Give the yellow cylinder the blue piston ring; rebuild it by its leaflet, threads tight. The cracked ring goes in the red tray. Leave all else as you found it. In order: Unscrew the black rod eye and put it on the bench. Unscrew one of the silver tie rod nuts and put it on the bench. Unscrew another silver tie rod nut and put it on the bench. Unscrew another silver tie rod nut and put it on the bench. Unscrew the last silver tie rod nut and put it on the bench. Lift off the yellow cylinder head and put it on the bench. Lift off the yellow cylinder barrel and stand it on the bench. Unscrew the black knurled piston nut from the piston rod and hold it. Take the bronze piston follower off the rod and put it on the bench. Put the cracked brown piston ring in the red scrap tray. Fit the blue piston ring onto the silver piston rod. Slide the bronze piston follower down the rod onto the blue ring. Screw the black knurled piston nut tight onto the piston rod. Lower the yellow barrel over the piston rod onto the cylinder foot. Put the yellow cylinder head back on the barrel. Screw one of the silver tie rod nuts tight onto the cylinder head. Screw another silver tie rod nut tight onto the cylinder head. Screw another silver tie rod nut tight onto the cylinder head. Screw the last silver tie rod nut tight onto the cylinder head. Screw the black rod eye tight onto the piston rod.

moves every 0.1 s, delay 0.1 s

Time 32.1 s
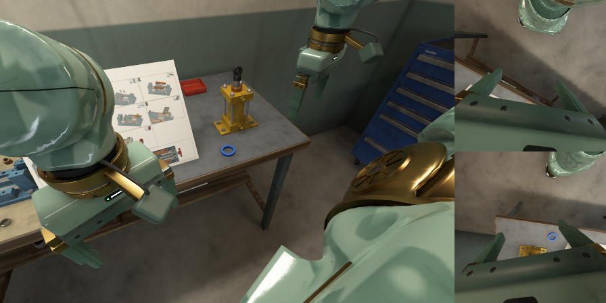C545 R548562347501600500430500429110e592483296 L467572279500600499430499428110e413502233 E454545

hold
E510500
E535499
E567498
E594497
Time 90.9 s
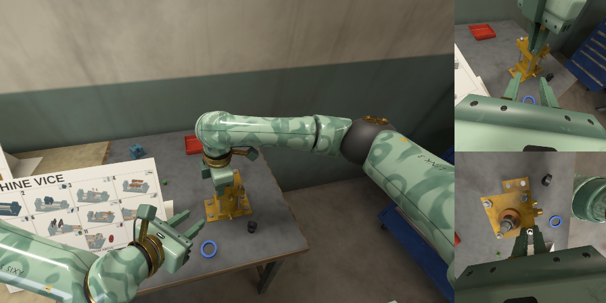C544 R496616329500600500539500408012e566559315 L481614306547550573584499446036e391552273 E487544

R501500498499443500500
R501500498500442500500
R501500498500442500500e499515495
R501500498499442500500
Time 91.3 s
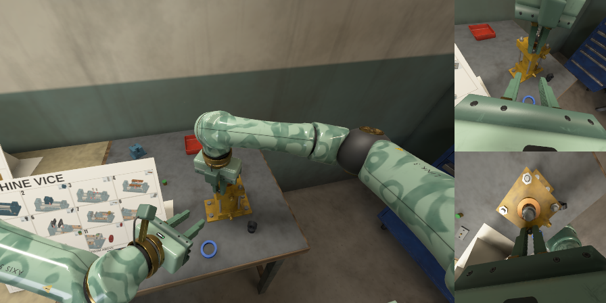C544 R496615329501600500596499472012e565564314 L481613306547550573584499446036e391552273 E487544

R501500498499441500500
R501500498499443501500
R501500498499442501500
R501500497500442501500e498514493
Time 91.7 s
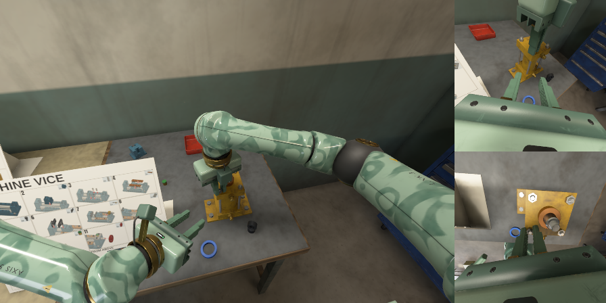C544 R496615329500600501575499567012e565571312 L481613306547550573584499446036e391552273 E487544

R501501497500443501500
R501501497499442500500
R501501497499446500500e495513494
R501501497499466500500
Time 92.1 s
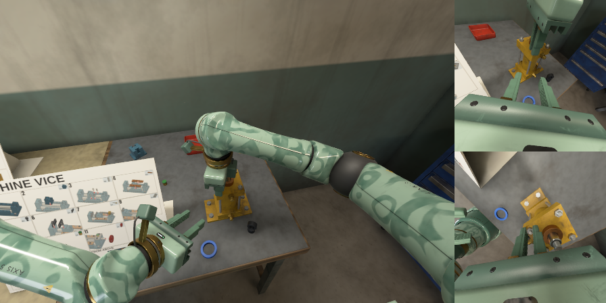C544 R496616329500600501507499600012e564575309 L481614306547550573584499446036e391552273 E487544

hold
hold
hold
R501501497499500500510
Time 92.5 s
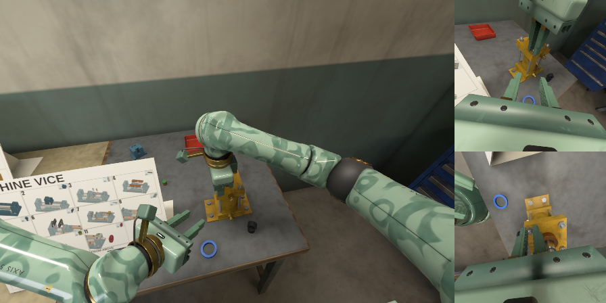C544 R496615329499600501477499597012e563578308 L481614306547550573584499446036e391552273 E487544

R501501497499500500509
hold
hold
R500500500500514499500
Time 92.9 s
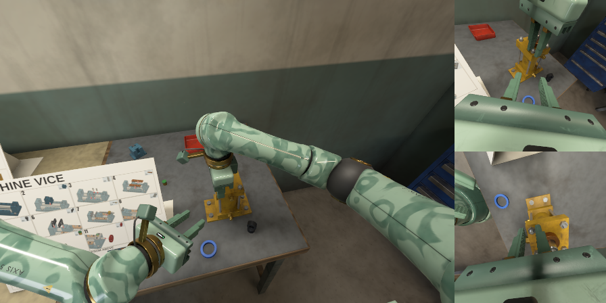C544 R496616329499600500476499597021e563578308 L481614306547550573584499446036e391552274 E487544

R500499500500537499500
R500499500501551499500
R500499500501556499500
R500499499500556500500e502490505
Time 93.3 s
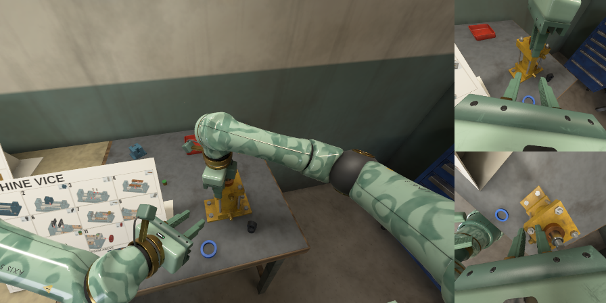C544 R496616329501600501535499594021e564574310 L481614306547550573584499446036e391552273 E487544

R500499499500556500500
R500499500500557500500
R500499500500557500500
R500499500500556499500e501490504
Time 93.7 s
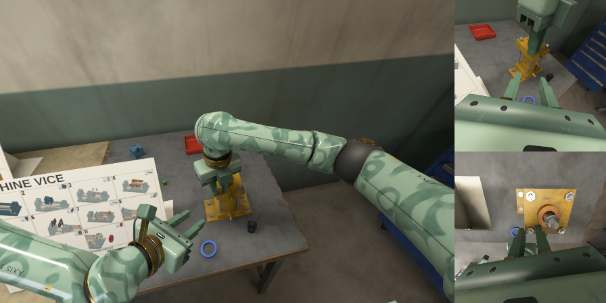C544 R496616329500600500594500534021e565569313 L481614306547550573584499446036e391552273 E487544

R500499500500556499500
R500499499501556499500
R500499500501556499500
R500499500500556500500
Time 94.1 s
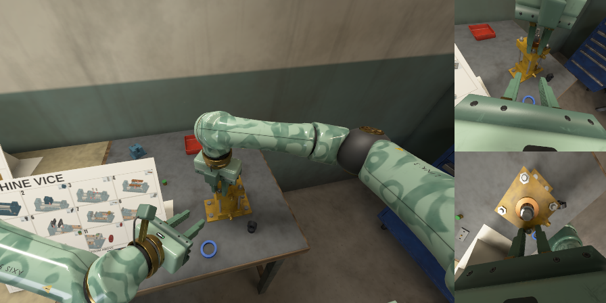C544 R496615328501600500587499450021e565563314 L481613306547550573584499446036e391552273 E487544

R500499499500557500500
R500500499500557500500e501491502
R500500500500556500500
R500499500500556500500
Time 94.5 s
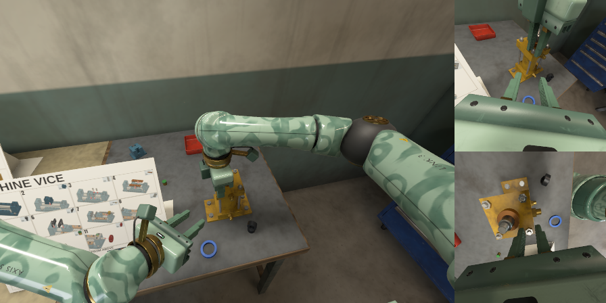C544 R496616328500600499517499401021e566558316 L481614306547550573584499446036e391552273 E487544

R500499500500556500500
R500499500500556500500
R500499500500556500500
R500499500500556500500e500492501
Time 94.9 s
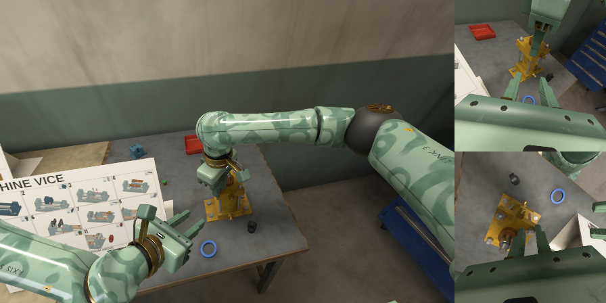C544 R496616329500600500435499424021e566553317 L481614306547550573584499446036e391552273 E487544

R500499499500556500500
R500499500500557500500
R500500500500556500500
R500499500500543500486
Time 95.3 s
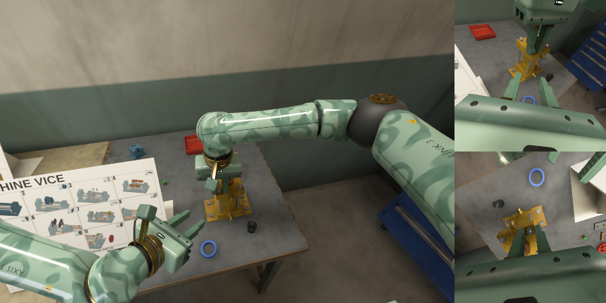C544 R496616329499600500400499501021e565549318 L481614306547550573584499446036e391552273 E487544

R501499499500520500500
hold
hold
R500500499500486500500
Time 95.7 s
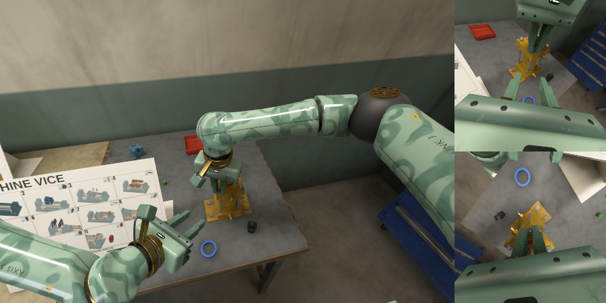C544 R496616329499600500404499529012e565546318 L481614306547550573584499446036e391552273 E487544

R500500499500463500500
R500500499500449500500
R500500499499444500500
R500500499499443500500
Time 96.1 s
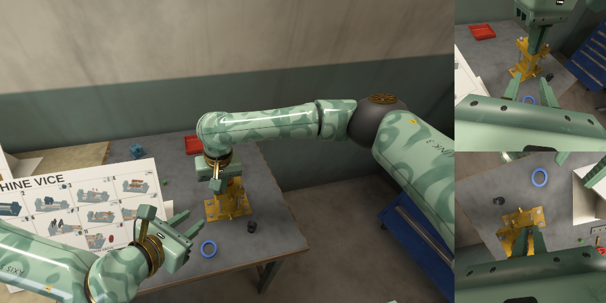C544 R496616329499600500404499471012e566549318 L481614306547550573584499446036e391552273 E487544

R500500499500444500500
R500500499500444500500
R500500498500444500500e501515497
R500500498499444501500
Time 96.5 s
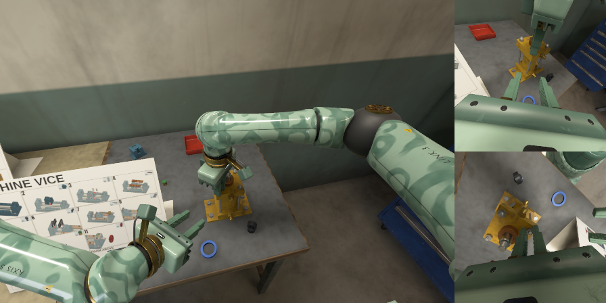C544 R496616329500600500471500404012e566555316 L481614306547550573584499446036e391552273 E487544

R500500498499444501500
R500500498500444500500
R500500498500444500500
R500500498499443500500
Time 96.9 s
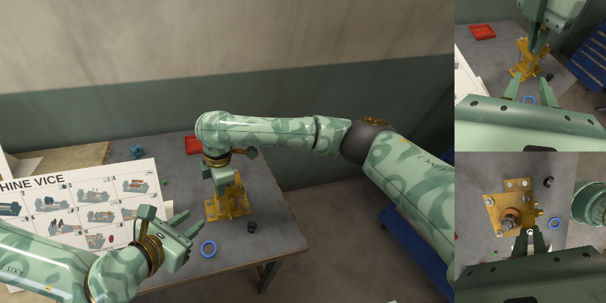C544 R496616329501600500545500411012e566559316 L481614306547550573584499446036e391552273 E487544

R500500497499443500500
R501500497499443501500e500515496
R501500497499443501500
R501500497499443500500
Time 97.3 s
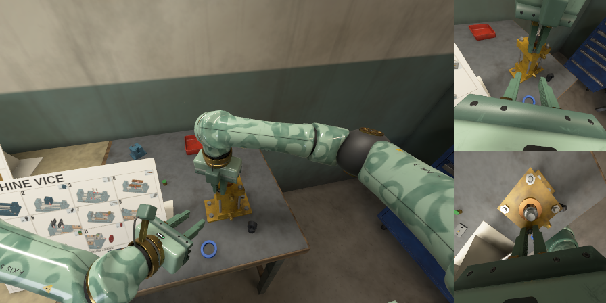C544 R496615329501600500597499477012e566564314 L481614305547550573584499446036e391552273 E487544

R501500497500443500500
R501500497499443501500
R501500497499444500500e498515494
R501500497499444500500
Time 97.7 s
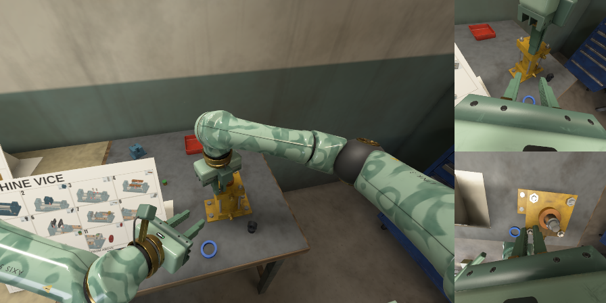C544 R496615329500600501573499568012e565571312 L481614306547550573584499446036e391552273 E487544

R501501497499443500500
R501501497499443500500
R501501497499444501500
R501501497499457501500e497512493
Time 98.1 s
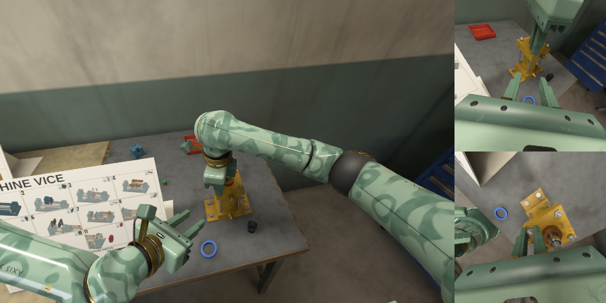C544 R496615329500600502494498600012e563576309 L481613306547550573584499446036e391552273 E487544

R501501497499480500500
hold
hold
hold
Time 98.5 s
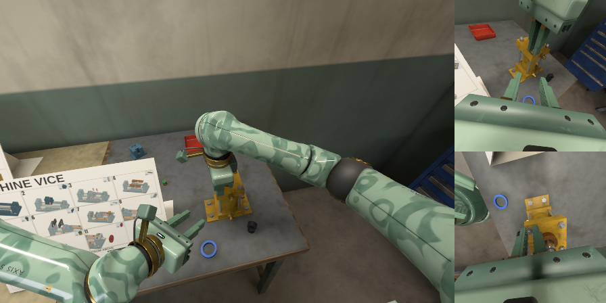C544 R495615329499600501476498597012e563578308 L481614306547550573584499446036e391552273 E487544

R501501497499501500510
R501501497499501500509
hold
hold
R500499500500513499500
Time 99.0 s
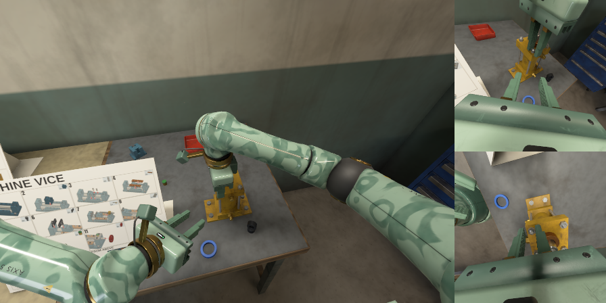C544 R496616329499600501477499597021e563578308 L481614306547550573584499446036e391552274 E487544

R500499500500536499500
R500499500500552499500
R501499500500556500500e503490505
R500499500501556500500
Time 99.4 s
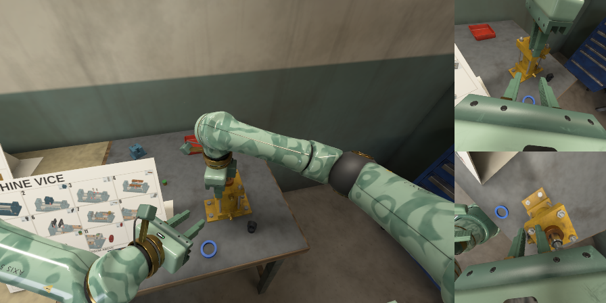C544 R496616329500600501524499597021e564574310 L481614306547550573584499446036e391552273 E487544

R500499500501556499500
R500499499500556499500
R500500499500557500500
R500500500500556500500e502491504
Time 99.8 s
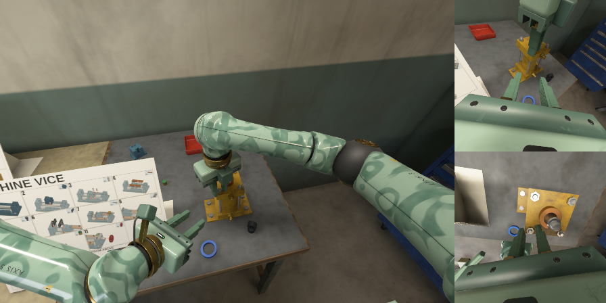C544 R496615329501600501590499544021e565568313 L481614306547550573584499446036e391552273 E487544

R500499500500556500500
R500499500500556499500
R500498500500556499500
R500499499500557500500
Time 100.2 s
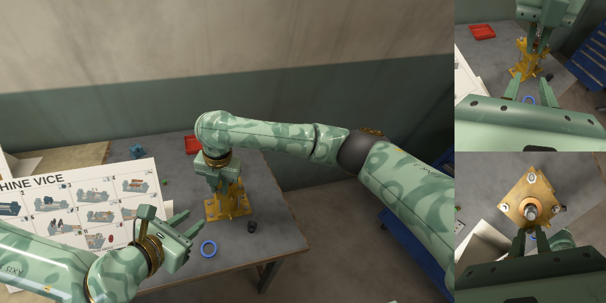C544 R496615329501600500592499460021e565563314 L481613306547550573584499446036e391552273 E487544

R500499499500557500500e501491502
R500499500500557499500
R500500500500556499500
R500500500500557500500
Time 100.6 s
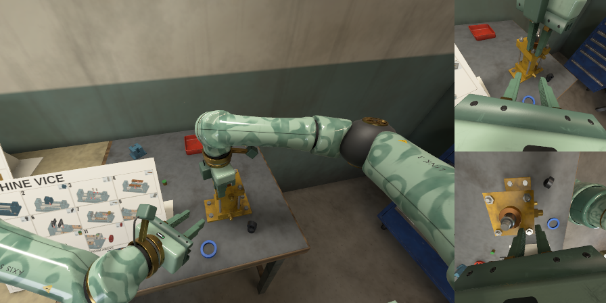C544 R496615329501600499528499404021e566558316 L481614306547550573584499446036e391552273 E487544

R500499500501556500500
R500499500500556500500
R500499499500556500500
R500499500500557500500e499490502
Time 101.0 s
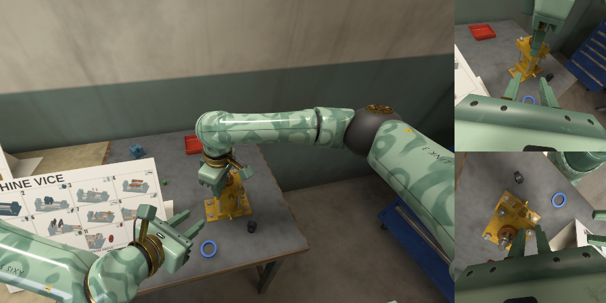C544 R495616329500600499445499417021e566553317 L481614306547550573584499446036e391552273 E487544

R500499500500556500500
R501499500500556500500
R500499500500556500500
R500500499500544500486
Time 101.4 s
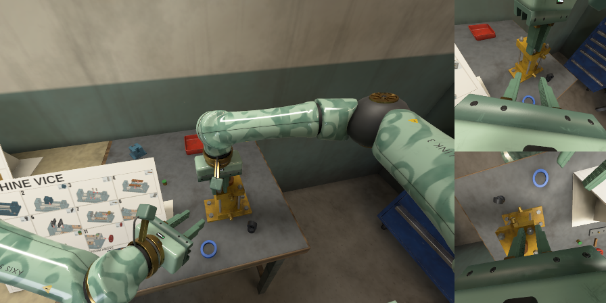C544 R496615329499600500401499489021e566547318 L481613306547550573584499446036e391552273 E487544

R500499499500520500500
R500499500500504500500
hold
R500499500500487500500
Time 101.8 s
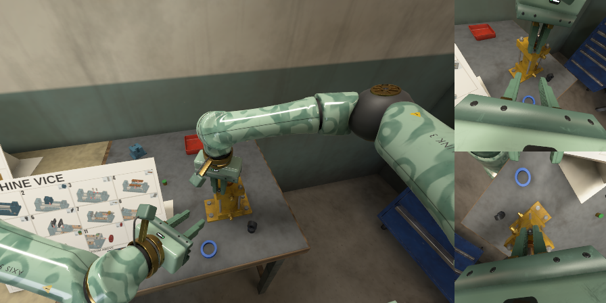C544 R496615328499600500404499529012e565545318 L481613306547550573584499446036e391552273 E487544

R500499499500463500500
R500499499500448500500
R500499499500445500500e502515498
R500499499500444500500
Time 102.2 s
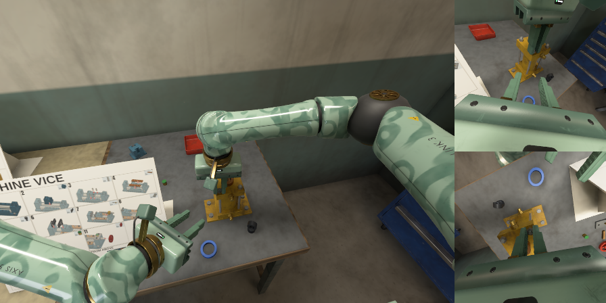C544 R496615328500600500402499482012e565547318 L481613306547550573584499446036e391552273 E487544

R500499499499444500500
R500499499499443500500
R500499499499444501500
R500499498500443501500
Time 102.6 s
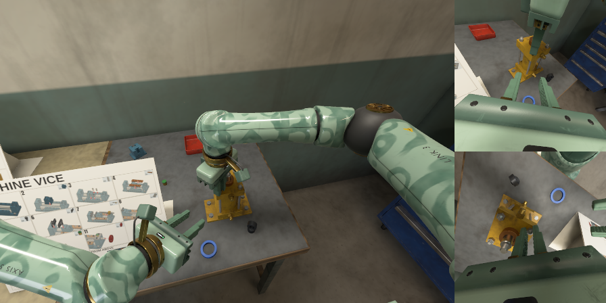C544 R496615329500600499461499408012e566555317 L481614306547550573584499446036e391552273 E487544

R500499498500444501500
R500499498499444500500
R500499498499444500500
R500500498499443500504e499515496
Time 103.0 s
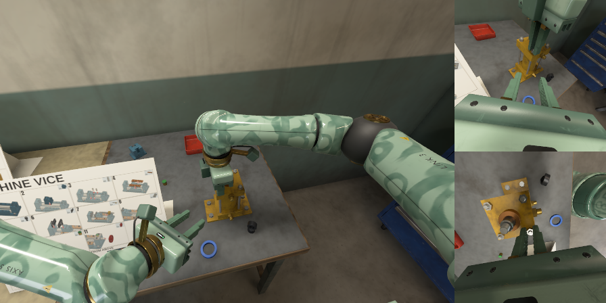C544 R496615329501600500535499406012e566558316 L481614306547550573584499446036e391552273 E487544

R500500497500443501500
R500500497500443501500
R500500497499443500500
R501500497499444500500
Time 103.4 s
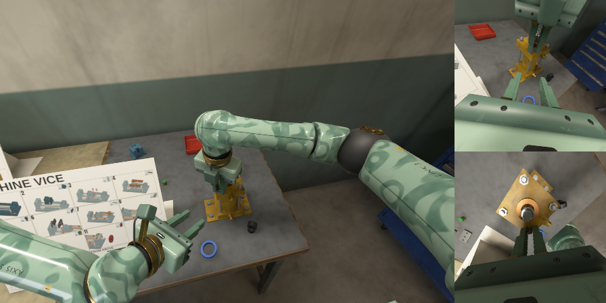C544 R496615329501600501594500467012e566564314 L481614306547550573584499446036e391552273 E487544

R501500497499444500500
R501500497499444500500e498515494
R501500497499443500500
R501500497499444500500
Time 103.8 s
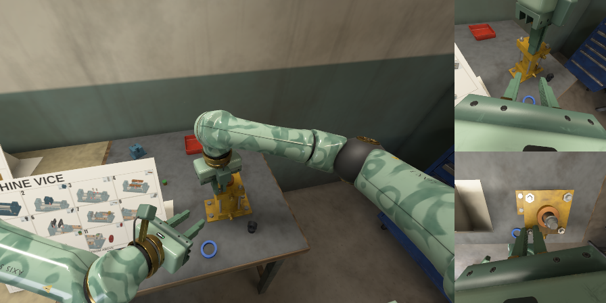C544 R496615329501600501586499551012e565569312 L481614306547550573584499446036e391552273 E487544

R501500497499443501500
R501500497499444501500
R501500497499443500500e496514493
R501500497499456500500
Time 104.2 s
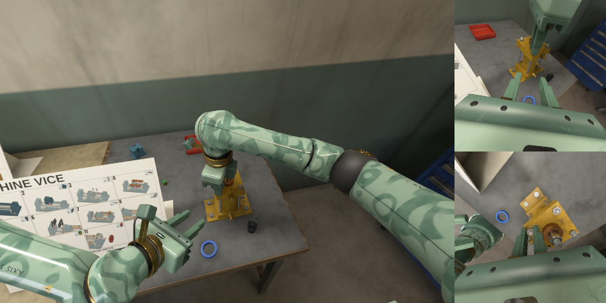C544 R496615329499600501517499599012e564574310 L481614306547550573584499446036e391552273 E487544

R501500497499479500500
hold
hold
R501500497500500500510
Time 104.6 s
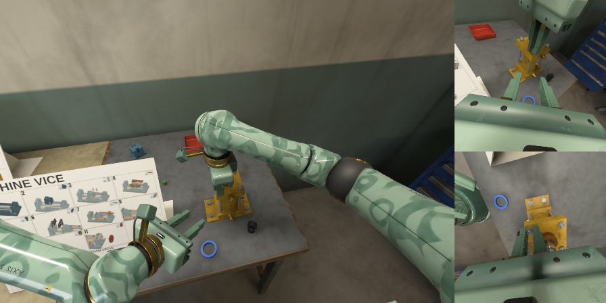C544 R495615329499600501476499597012e563577308 L481614306547550573584499446036e391552273 E487544

R502500497500500500509
R501500498500505499500
R500500500499525499500
R500500501500546500500
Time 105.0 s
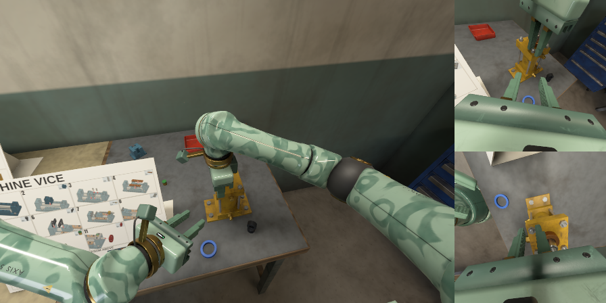C544 R496615329500600501479499598021e563577309 L481614306547550573584499446036e391552274 E487544

R500500500500555500500
R500499499500557499500e502489505
R500499499500557499500
R500499500500555500500
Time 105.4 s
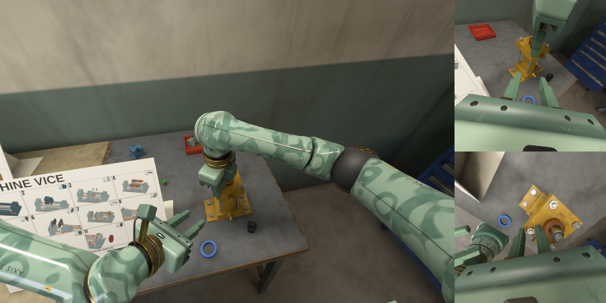C544 R496615329500600501555499584021e564572311 L481614306547550573584499446036e391552273 E487544

R500499500501557500500
R501499500500556499500
R500499500500556499500e501490504
R500499500500556500500
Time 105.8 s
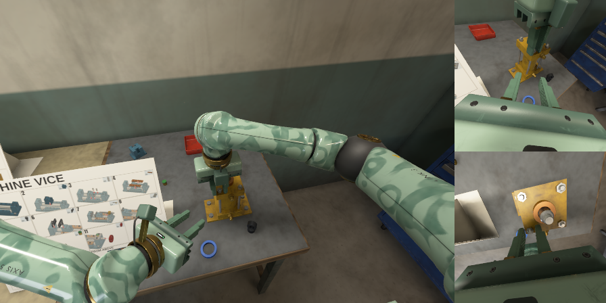C544 R496615329501600500599499513021e565566314 L481614306547550573584499446036e391552273 E487544

R500499499500556500500
R500499499500557499500
R500499500500556499500
R500499500500556500500
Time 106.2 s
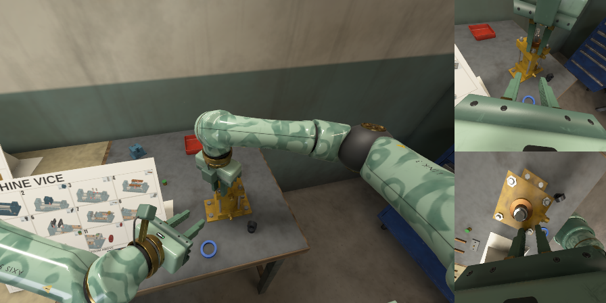C544 R496615329501600500573499432021e565561315 L481613306547550573584499446036e391552273 E487544

R500499500500557500500
R500499500500557500500e500491502
R500499500500556500500
R500500499500555499500
